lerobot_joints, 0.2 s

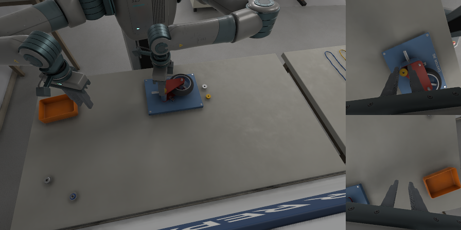R joints 97 71 -78 126 103 -103 -88, 448 -380 929, 0 0 -100, -59 -81 0, 32. L joints 100 8 -91 110 100 -87 -16, 462 -71 880, 0 0 -100, -89 45 0, 27. Torso joints 563. Base. Camera 896 -216 1508, -42 20 -88, 38 92 2
{"right_j1.pos": 96.9, "right_j2.pos": 70.9, "right_j3.pos": -78.3, "right_j4.pos": 125.7, "right_j5.pos": 102.8, "right_j6.pos": -103.2, "right_j7.pos": -87.5, "right_grip.pos": 25, "left_j1.pos": 100.2, "left_j2.pos": 7.9, "left_j3.pos": -91.1, "left_j4.pos": 109.6, "left_j5.pos": 99.6, "left_j6.pos": -87.0, "left_j7.pos": -15.6, "left_grip.pos": 21, "t1.pos": 562.7, "forward.pos": 0.0, "left.pos": 0.0, "turn_left.pos": 0.0}

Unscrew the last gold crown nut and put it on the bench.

{"right_j1.pos": 96.9, "right_j2.pos": 70.8, "right_j3.pos": -78.3, "right_j4.pos": 125.7, "right_j5.pos": 102.8, "right_j6.pos": -103.3, "right_j7.pos": -87.5, "right_grip.pos": 25, "left_j1.pos": 100.3, "left_j2.pos": 7.0, "left_j3.pos": -90.9, "left_j4.pos": 110.1, "left_j5.pos": 99.6, "left_j6.pos": -86.9, "left_j7.pos": -14.2, "left_grip.pos": 21, "t1.pos": 562.7, "forward.pos": 0.2, "left.pos": 0.1, "turn_left.pos": 0.0}
